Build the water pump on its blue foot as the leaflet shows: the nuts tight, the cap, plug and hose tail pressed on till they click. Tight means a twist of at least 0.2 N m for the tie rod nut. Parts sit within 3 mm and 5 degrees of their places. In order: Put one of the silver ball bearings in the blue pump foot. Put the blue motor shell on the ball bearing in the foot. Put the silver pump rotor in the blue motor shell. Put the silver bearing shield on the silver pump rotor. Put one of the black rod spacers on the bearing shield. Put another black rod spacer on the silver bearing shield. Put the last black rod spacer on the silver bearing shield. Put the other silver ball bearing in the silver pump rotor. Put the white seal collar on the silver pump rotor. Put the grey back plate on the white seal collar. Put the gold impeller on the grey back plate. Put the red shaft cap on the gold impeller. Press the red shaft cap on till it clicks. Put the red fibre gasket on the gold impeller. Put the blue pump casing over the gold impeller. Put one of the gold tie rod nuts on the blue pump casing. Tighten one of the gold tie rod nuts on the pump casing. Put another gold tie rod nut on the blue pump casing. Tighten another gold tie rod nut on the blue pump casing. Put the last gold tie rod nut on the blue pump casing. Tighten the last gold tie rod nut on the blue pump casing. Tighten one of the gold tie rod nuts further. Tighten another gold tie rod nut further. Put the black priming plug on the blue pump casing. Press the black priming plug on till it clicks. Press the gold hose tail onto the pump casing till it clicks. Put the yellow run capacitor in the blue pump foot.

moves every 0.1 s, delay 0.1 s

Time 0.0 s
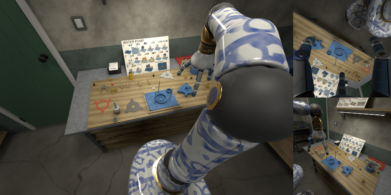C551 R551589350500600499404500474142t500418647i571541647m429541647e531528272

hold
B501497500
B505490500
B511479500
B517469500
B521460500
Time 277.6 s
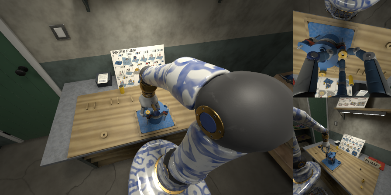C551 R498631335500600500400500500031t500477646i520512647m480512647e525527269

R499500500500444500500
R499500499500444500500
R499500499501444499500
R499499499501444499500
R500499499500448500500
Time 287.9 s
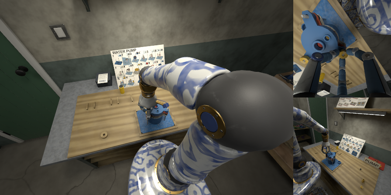C551 R498631335500600501411500454019t500484647i518510646m486508646e526527269

R501499500500557501500m513492492
R501499499500557501500
R500499499500556501500
R500500499500557500500
R500499499500557500500
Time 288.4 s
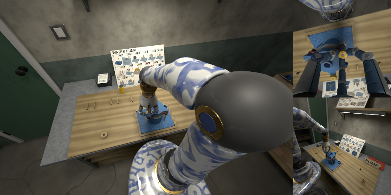C551 R499631335500600500417500555019t500484646i518510646m486508646e525527269

R499499499500556501500
R499499499500556501500
R499499500500556501500
R499499500500557501500
R499499500500557501500
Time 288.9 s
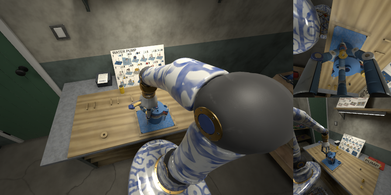C551 R499631334501600500507500600019t500484646i518510646m486507646e525527269

R499499500500557501500
R498499500500556501500
R498499501500557500500
R499499501500557500500
R499499501500557501500
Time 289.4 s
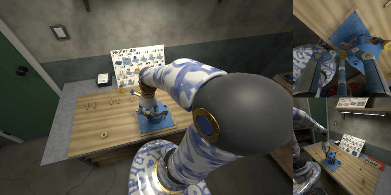C551 R498631334500600499591500542019t500484646i518510646m486508646e524527269

R499499502500556501500
R499499502500557500500
R499499502500557500500
R500499502500553500500
R500499501500533500500
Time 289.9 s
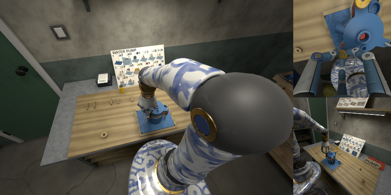C551 R498631334500600499581500442019t500484646i518510646m486508646e524527269

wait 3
Rt500506498i493495497m507496497
Rt500499500i499500500m501500500
Ri501500500m499500500
Rt500499500i501501500m499501500
Rt500498499i502501499m498501499
Rt500497499i502501499m498501499
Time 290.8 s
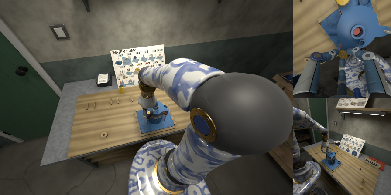C551 R498631334500600500569500428023t500482647i519511647m484509647e523527269

Rt500490500i507504500m492505500
Ri506503500
Ri503502501
hold
R501493500500498500500
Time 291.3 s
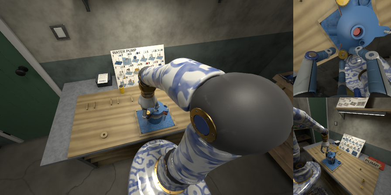C551 R498631334500600500569500428040t500472647i525515646m477513646e523527269

R503480501500494500500
R514473504500487500500
R530474508500479500500
R542483512500474500500
R549493514500472499500
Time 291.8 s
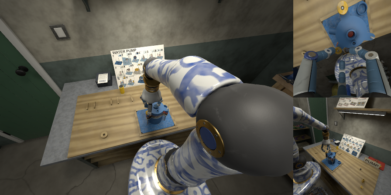C551 R504622336499600500581500442040t500472647i525515647m476514647e525528264

R550501515500472499500
R551507515500471499500
R551510515501471499500
R550512515501472499500
R550514514500472498500
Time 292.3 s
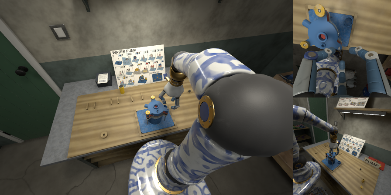C551 R531622344499600500600501491040t500472647i525515647m476514647e527527269

R550515514500471498500
R549516514501471499500
R548517515501472499500
R548518514500472498500
R548518514500472498500e519509532
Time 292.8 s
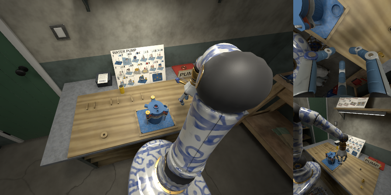C551 R557630352499600500590501543040t500472647i525515647m476514647e531529285

R547519514500472499500
R547520514501472499500
R547521514501471499500
R546521514500471499500
R546522514500472499500
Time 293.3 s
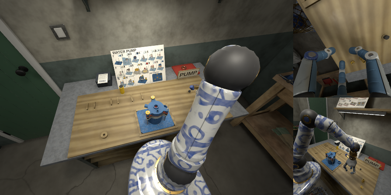C551 R583641359500600499556501583040t500472647i525515647m476514647e543536302

R546523514501472499500
R545524514501472499500
R545525514500472499500
R540526513500478499500
R531524510501489499500
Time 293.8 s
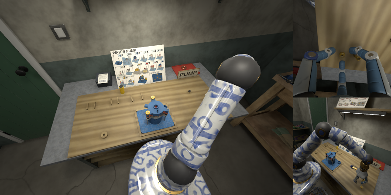C551 R608653367500600499507501600040t500472647i525515647m476514647e561550314

R519518506501496499500
hold
R501502502
hold
hold
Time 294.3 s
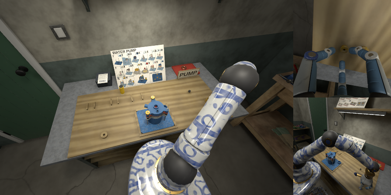C551 R617661370500600500496500600041t500472647i525515647m476514647e568558318

hold
R497505501
R496512502501500501500
R497515502
R500514501
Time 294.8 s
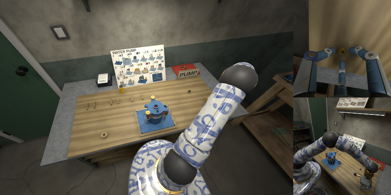C551 R616664370500600500496500600041t500472647i525515647m476514647e569558318

R500508500
R500503500
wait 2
Rt500503500i497498500m502499500
Rt500505500i495497500m504497500
Rt500505500
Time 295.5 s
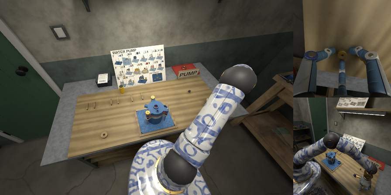C551 R616667370500600501496499600040t500472647i524514647m476514647e570560319

Rt500505500i495497500m504497500
Rt500505500i495497500m504498500
Rt500505500i495497500m504498500
Rt500505500i495497500m505498500
Rt500501500i499499499m505498500
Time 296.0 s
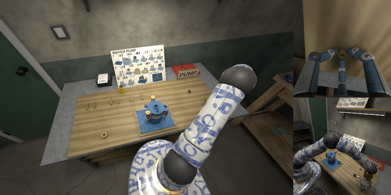C551 R616667370500600501496499600025t500480647i518510647m482510647e570560319

Rm505498500
Rt500502499i497498499m501499500
Rt500508497i490494496m505496497
Rt500511495i485491493m510494494
R500498500t500511495m511493493
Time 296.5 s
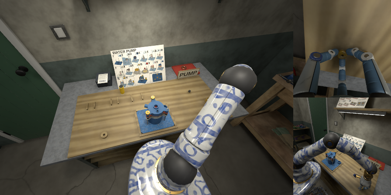C551 R616667370500600501496499600021t500481647i517510647m485509647e570560319

R498486499500497500500m511494494
R494473498500492500500
R481465494500483500500
R468463490499475500500i487491493
R459465488499471500500t500512495i485490492m512493494
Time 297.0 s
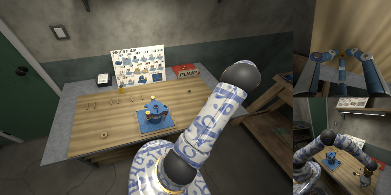C551 R612658369500600501483499599019t500482647i516510647m486508646e566554315

R456470487500471500500t500513495i484489491m513493493
R454473485500470500500t500514494i482488490m515492492
R453475485499470500500
R451476485499470501500m515491491
R450477485499470501500i483488490
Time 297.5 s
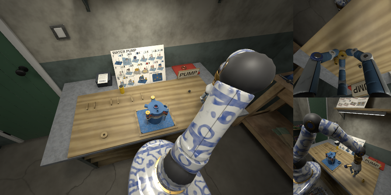C551 R589641362501600501434500575019t500482647i516510647m486508646e551538301

R450478485499470501500
R450480485499471501500
R449481485499470500500
R449482484499470500500
R449483484499470501500
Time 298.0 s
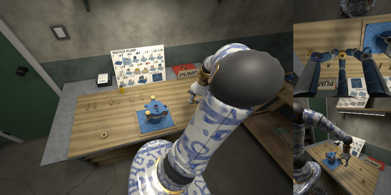C551 R562630353501600501404500530019t500482647i516510647m486508646e536530285

R449483485499470501500
R448485485499470501500
R449488485499472501500
R456494486499480501500
R465500489500489501500
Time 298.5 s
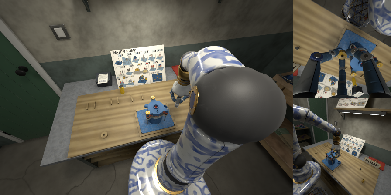C551 R535622345501600500403501476019t500482647i516510647m486508646e523527270

R480502495
Rt500512495i485489492m512493494
Rt500511495i487490493m510494495
R500499500t500510495i488490493m510495495
R500501499
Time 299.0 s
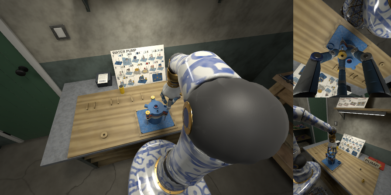C551 R526622342500600500406500466019t500482647i516510647m486508646e521528267

R499508500498500498500
R498514501497500496500
R498514502
R499511500
R500508500
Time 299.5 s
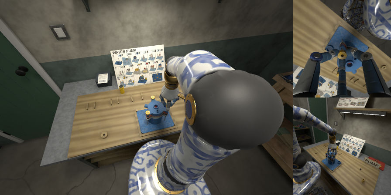C551 R525627342503600497406502467019t500482647i516509647m486508646e522527270

R500507500
R500508500
R500509500
R500506500
hold
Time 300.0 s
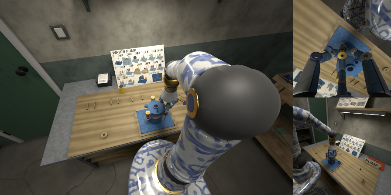C551 R525631342503600497406502466019t500482647i516509647m486508646e523528273

Rt500512495i486490493m510493495
Rt501514494i484490491m512492494
R501502500499504500500t501515493i482489490m513492492
R501502500499523500500
R501501500500544500500
R501501499500555500500m513492493
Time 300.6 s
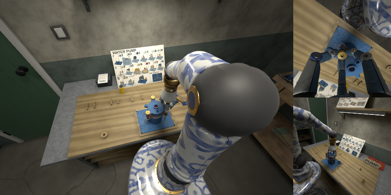C551 R525632342503600496402502480019t500482647i516509647m486508645e524528274

R501501499500558501500
R501501499500558501500
R500501499500557500500
R500501499500558501500
R500501499500558501500
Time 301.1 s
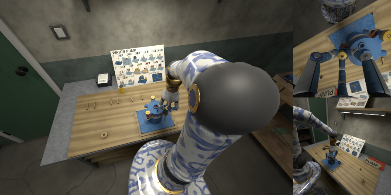C551 R526632342499600496433503574019t500482646i515509647m486508646e524528274

R500501499500557501500
R500501498500558501500
R500501498500558501500e493500495
R499501499500557501500
R499501499500557500500
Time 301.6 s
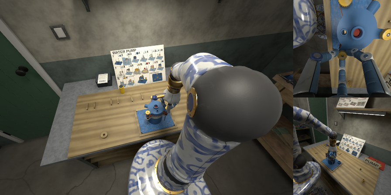C551 R526632341495600499533502594019t500482646i515510647m486508646e522528272

R499501499500558501500
R499501499500558501500i484487490
R499501499500557501500
R498501499500557501500
R498501500500558500500
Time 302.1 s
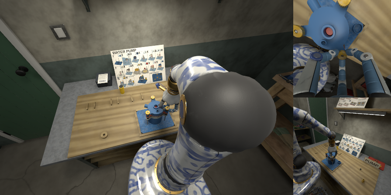C551 R526632341497600504598503518019t500482646i516509647m486508646e519528269

R498501500500558500500e491501499
R498501500500557501500
R499501501500557501500
R499501501500554500500
R499501501500534500500
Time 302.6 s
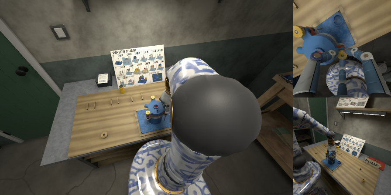C551 R525632341501600504563502422019t500482646i517509647m487509646e516528269

Rt501514494i482489490m512490493
hold
hold
R500501500t500507497i491494496m506495497
R500501500500499500500t500500499i500499500m501500500
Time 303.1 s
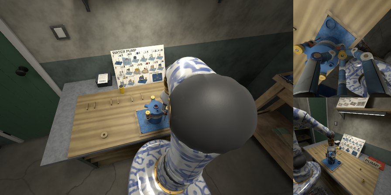C551 R525632341503600504537502407019t500482647i516509647m487508646e516528269

R500501500500497500500t500499500i501500500m499501500
R500501500500492500500t500499500i501500500m499501500
R500499500497474501500t500498500i502501500m498501500
R499497500495456501500t500497500m498502500
R500497500496447501500t500497499i503501499m497502500
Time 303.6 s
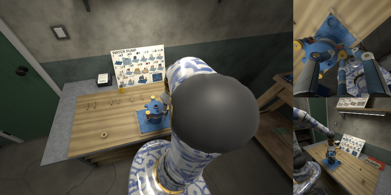C551 R525632341502600502554501416024t500480647i519511648m485509646e517528270

R500499499499445500500t500498500
R501499499500446500500
R501499500500445499500
R501500500500445499500i499500500m499500500
R501500500500445500500m498500500
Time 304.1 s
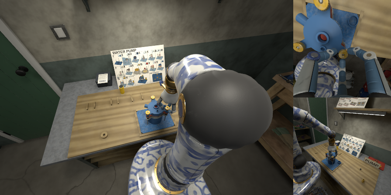C551 R525631341501600500600499502030t500477647i522512647m482511646e520528270

R501500500500446500500
R502500500500446499500m498500501
R501500500500445499500
R501500501499445499500
R501500501499445499500
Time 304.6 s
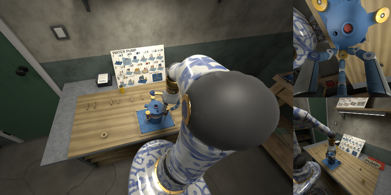C551 R526631341500600501550499586031t500477647i521512647m480512647e521528270

R500500501500445500500
R500500501500445500500e498501501
R500500501500445499500
R500500502500445499500
R499499501500445500500
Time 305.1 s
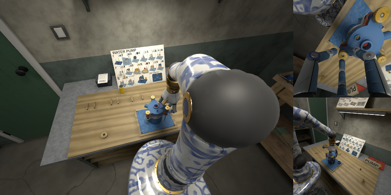C551 R526631341500600501451499587031t500477647i521512647m479512647e521528270

R500499501500445500500
R499500501500445499500
R499500500500445499500
R499500500500446499500
R499500500500445499500
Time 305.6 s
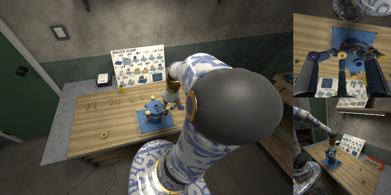C551 R526631342499600500400499504031t500477647i521512647m479512647e523527271

R499500500500445499500
R499500500500446500500
R499500499500449500500
R500500500500468500500
R500500500500489499500
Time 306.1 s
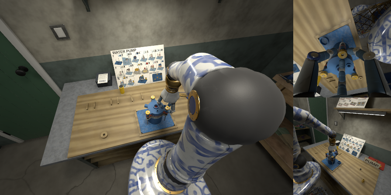C551 R525631342499600500444499417031t500477647i521512647m479512647e523527271

hold
R500499500500500500500
R500499500
hold
Rt500503500i497499500m503499500
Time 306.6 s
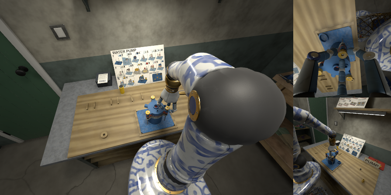C551 R525631342500600500452500412031t500477647i521512647m479511647e524527271

Rt500505500i495498500m505497500
Rt500505500
Rt500505500i499500500m505497500
Rt500501500m505497500
Rt500500499m505497499
Rt500504498i495496498m504498498
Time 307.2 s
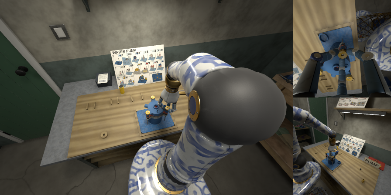C551 R525631342500600500452500412022t500481647i519511647m485508648e524527271

Rt500509496i489493495m508496495
R500500500500504500500t500511496i487492494m510494494
R501500500500523500500
R501500500500544501500
R501500500500554501500t500510496i487492494m511494494
R502500500500556500500t500511495i486492493m513493493
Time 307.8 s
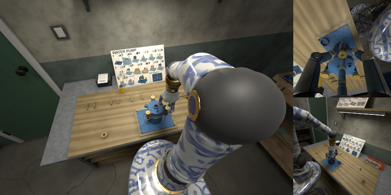C551 R525631342500600500426500433019t500482647i517510647m486508646e524527271

R501500499500557500500t500513494i484491492m514492492
R501500499500556501500i484490491
R501500499500556501500
R501500499500556501500m515492491
R501499499500556501500e495500499
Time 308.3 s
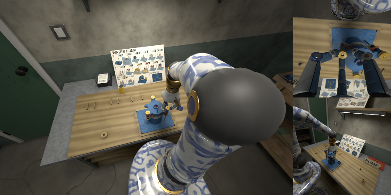C551 R526631342500600500405500531019t500483646i517510647m486507646e523527271

R500499498500556501500
R500500498500556500500
R500500498500556500500
R499499499500556501500
R499499499500556501500
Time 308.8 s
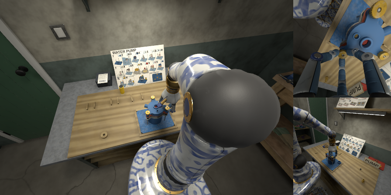C551 R526631341501600500480500598019t500483646i517511647m486508646e521528270

R499500499500556501500
R499500499500556501500
R498499499501556500500
R498500499500557500500
R498500500500557501500
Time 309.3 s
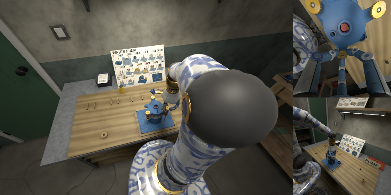C551 R526631341501600500575499567019t500483646i517511647m486508646e521528270

R499500500500556501500e495500500
R499499500500555500500
R499499501500556500500
R499500501501556500500
R499500501501556500500t500511495i484489491m515493492
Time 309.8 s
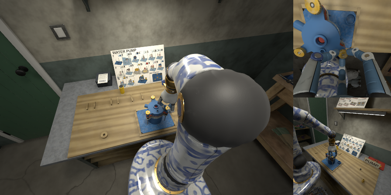C551 R525631341500600499595499467019t500484646i517510647m487508646e519528271

R500500501500556501500
R500500501500552501500
R500500501500532500500
R500499500500512500500
hold
